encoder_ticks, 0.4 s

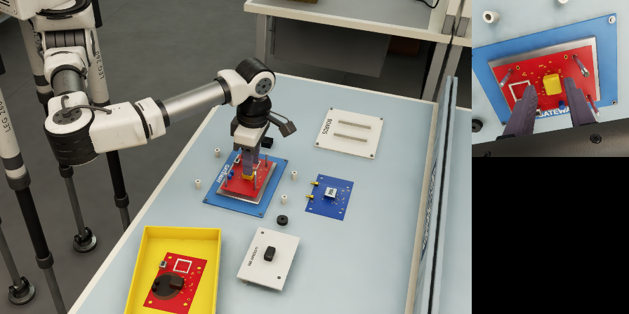R joints 45 90 -84 109 -88 96 49, 704 80 60, -1 -1 -100, 28 -96 0, 34. Torso joints 624. Base. Camera 1214 -689 837, -45 63 -63, 81 59 1
2555,3069,1092,3291,1046,3143,2603,34,624,0,0,2048

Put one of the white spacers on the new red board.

2427,3088,1091,3135,1048,3142,2576,25,624,0,0,2048
